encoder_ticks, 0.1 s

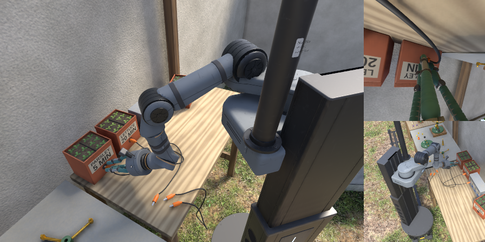R joints -52 -42 101 90 58 -88 155, 280 612 857, 47 77 -43, -64 -4 -76, 19. Torso joints 933. Base. Camera -386 442 1590, 75 -17 -63, -26 -97 -4
1460,1570,3201,3077,2713,1045,3810,19,933,0,0,2048

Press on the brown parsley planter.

1461,1586,3205,3050,2699,1063,3791,8,933,0,0,2048
